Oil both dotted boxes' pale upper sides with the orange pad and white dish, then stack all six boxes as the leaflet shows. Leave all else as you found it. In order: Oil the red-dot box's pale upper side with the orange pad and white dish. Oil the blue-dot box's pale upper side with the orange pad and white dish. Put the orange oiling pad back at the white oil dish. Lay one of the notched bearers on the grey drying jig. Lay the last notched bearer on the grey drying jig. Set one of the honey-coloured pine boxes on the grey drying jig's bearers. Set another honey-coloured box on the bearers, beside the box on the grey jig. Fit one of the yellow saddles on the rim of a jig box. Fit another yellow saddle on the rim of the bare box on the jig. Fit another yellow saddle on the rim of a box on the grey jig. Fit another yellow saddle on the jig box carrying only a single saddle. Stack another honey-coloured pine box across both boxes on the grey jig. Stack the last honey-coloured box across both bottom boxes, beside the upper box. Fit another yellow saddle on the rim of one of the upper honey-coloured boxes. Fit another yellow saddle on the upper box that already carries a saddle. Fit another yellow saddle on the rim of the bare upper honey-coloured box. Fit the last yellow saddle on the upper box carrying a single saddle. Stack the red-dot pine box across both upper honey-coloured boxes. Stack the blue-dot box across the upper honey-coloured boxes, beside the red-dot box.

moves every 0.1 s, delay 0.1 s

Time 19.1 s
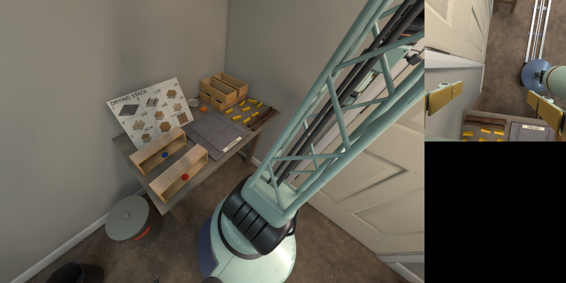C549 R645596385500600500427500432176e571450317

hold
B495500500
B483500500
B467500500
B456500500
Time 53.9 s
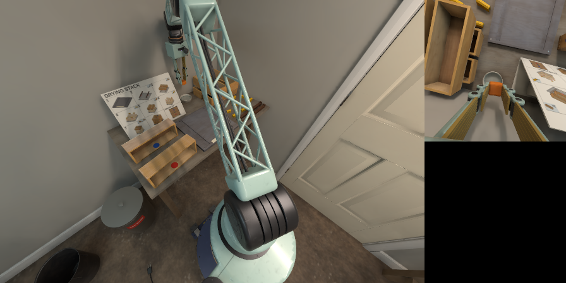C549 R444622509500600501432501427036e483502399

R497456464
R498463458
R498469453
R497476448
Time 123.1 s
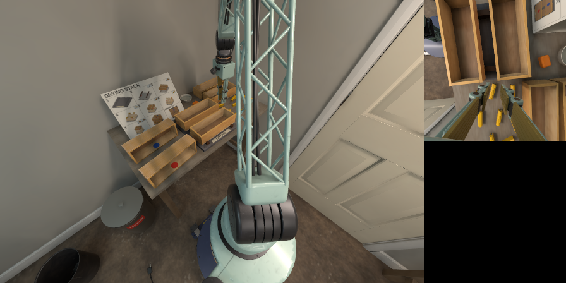C549 R520642469500600500455500589032e524478384

R517535507501505500500
R508527504501503499500
R503518501501502499500
R499507500
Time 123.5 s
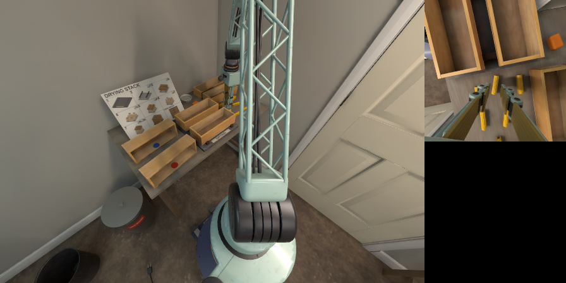C549 R527655471499600499461501592032e527485391

hold
hold
hold
hold
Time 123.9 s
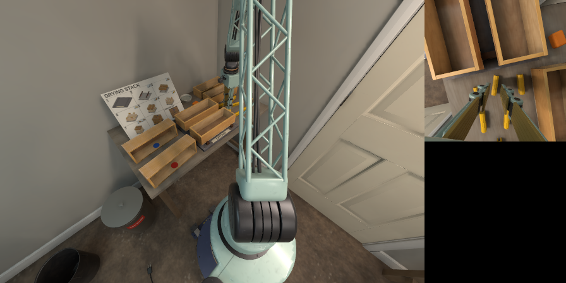C549 R527656471500600500462500592032e527485391

R500506500
R500513499
R499522499
R499525500
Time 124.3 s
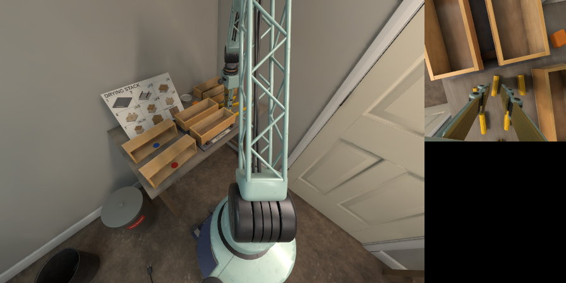C549 R527659471500600500462500592032e527487394

R500521500
R500514500
R500506500
R500502500
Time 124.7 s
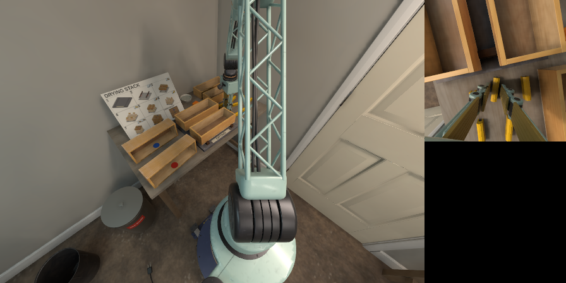C549 R527667471500600500462500592032e527491397

hold
R500499500500500500480
R500500500
hold
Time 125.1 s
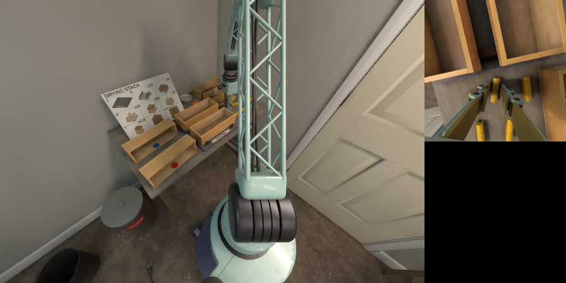C549 R527667471500600500462500592032e527491397

hold
hold
hold
R500500500500500500493
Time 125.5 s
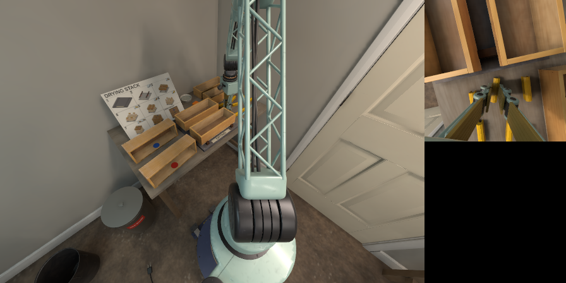C549 R527667471500600500462500592017e527491397

hold
R500500500500500500504
hold
hold
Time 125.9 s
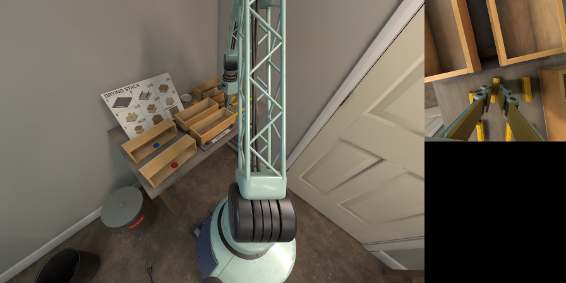C549 R527667471500600500462500592017e527491397

hold
hold
R500493500
R500483500
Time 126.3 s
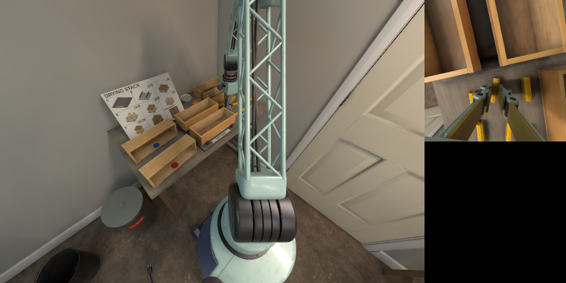C549 R527667471500600500462500592017e527490397

R499467499
R498456497
R497449492499499500500
R495450486499497500500
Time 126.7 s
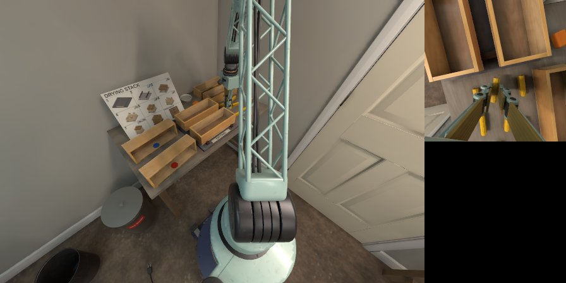C549 R526655471500600501462499592017e526484390

R490461475499495500500
R485473465499494500500
R482487457499494500500
R480496452498493500500
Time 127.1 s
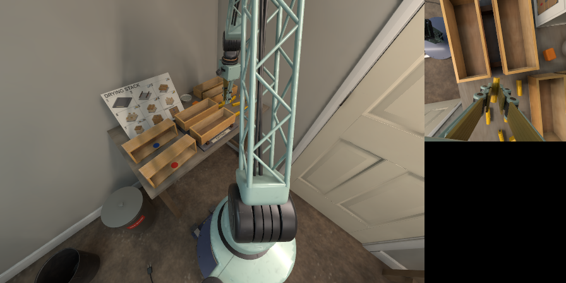C549 R522639461500600502456499590017e524471376

R478500449498492500500
R478501449498492500500
R479500449497492501500
R479500450497493501500
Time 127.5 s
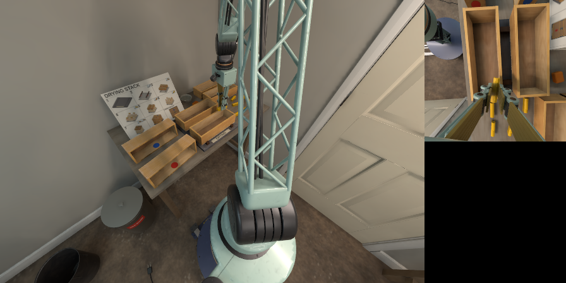C549 R514637441501600502447499585017e519463363

R479500449497493501500
R479501449498493500500
R479501450498493501500
R479500450498493501500
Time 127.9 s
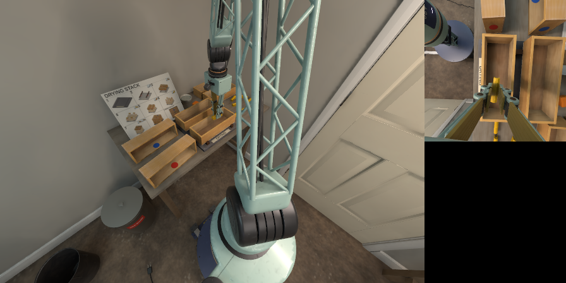C549 R503638417501600502437499578017e513455348

R481501455498495501500
R484504461498496501500
R489507474
R494507485
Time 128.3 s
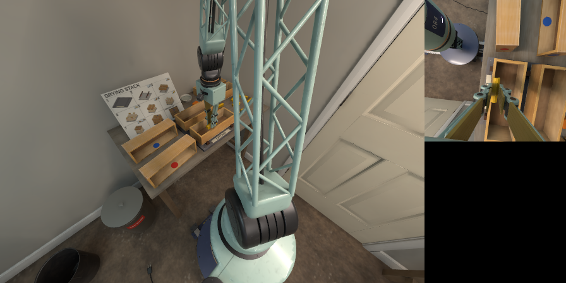C549 R497638401501600502432499574017e511452341

hold
R499502499
R500500500
hold
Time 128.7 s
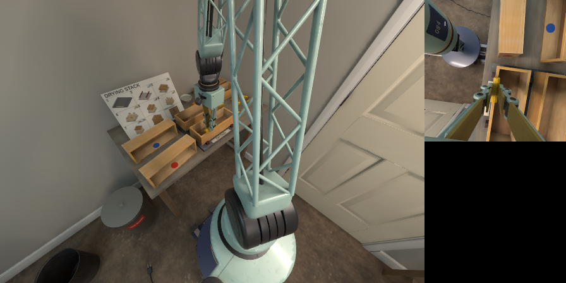C549 R495640397500600500432500573017e510453341

hold
hold
hold
R500503501
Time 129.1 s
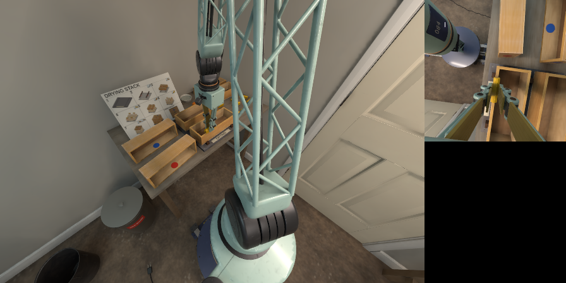C549 R495640397500600500432500573017e510453341

R499506501
R499508501
R500507500
R500507500
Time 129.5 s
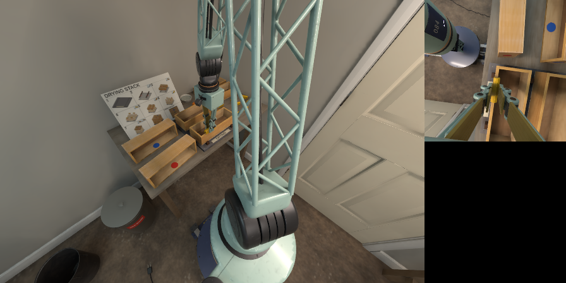C549 R495642398500600500432500573017e509454343

R500507500
R500505500
R500503500
hold
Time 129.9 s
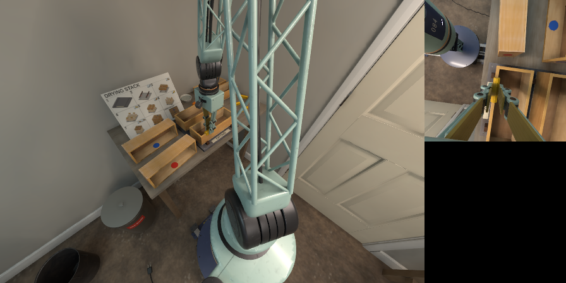C549 R495645398500600500432500573017e508455346

R500501500
hold
hold
R500500500500500500515
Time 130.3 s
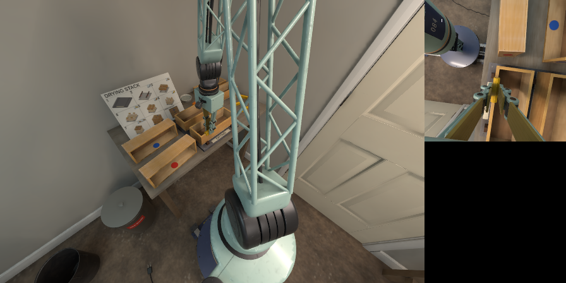C549 R495645398500600500432500573017e508455346

hold
hold
hold
hold
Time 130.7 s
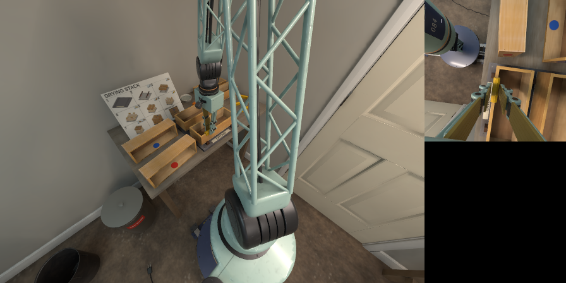C549 R495645398500600500432500573032e508455347

hold
hold
hold
R500492500
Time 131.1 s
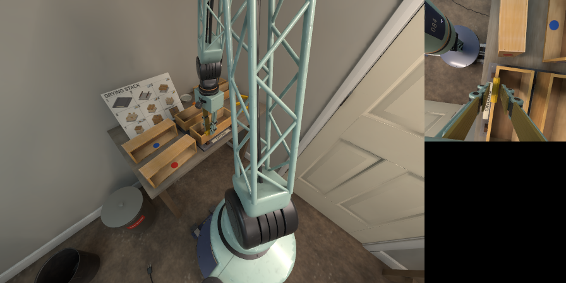C549 R495645398500600500432500573032e508455346

R500484502
R502479510
R504482523500501500494
R508487539
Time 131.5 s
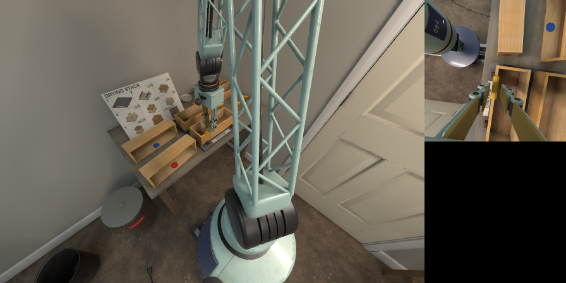C549 R495639401500600501432500573032e510453342

R510492551500501500500
R512496558500501500500
R511498559500501500500
R512499559501501499500
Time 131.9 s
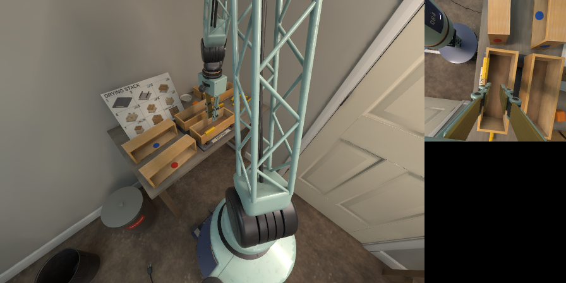C549 R500635421499600499433501574026e513458353

R512500560502502499500
R512500559
R512501559
R511504559502501500500
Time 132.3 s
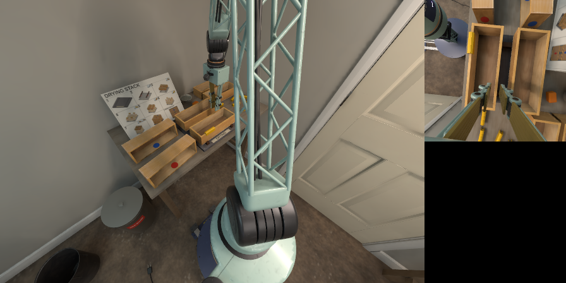C549 R505635445500600498435501576026e516466367

R511506559502502500500
R512510559
R512513558503501499500
R511520556503501499500
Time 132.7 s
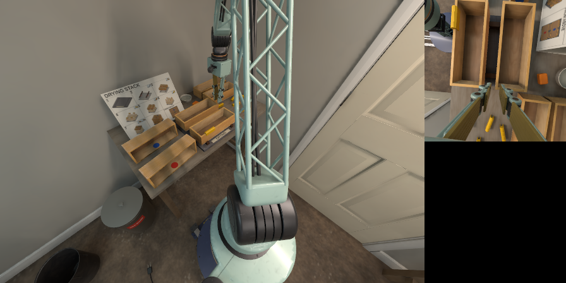C549 R510637469499600497436502577026e518478384

R510527551503502499500
R508534540
R505537528
R502531515
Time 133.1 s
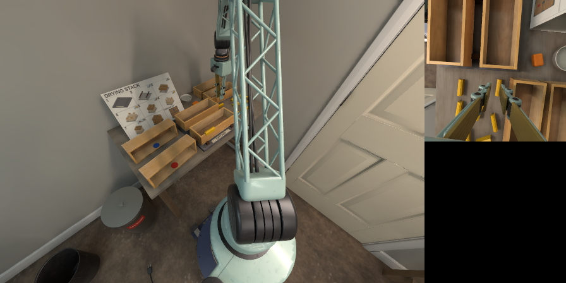C549 R514648488500600497438502578026e519493398

R501522506
R500510501
hold
hold
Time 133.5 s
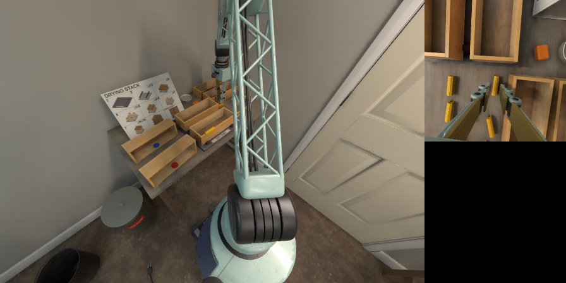C549 R514656491500600499438501578026e519495401

hold
hold
R502506502500501500503
R504512503
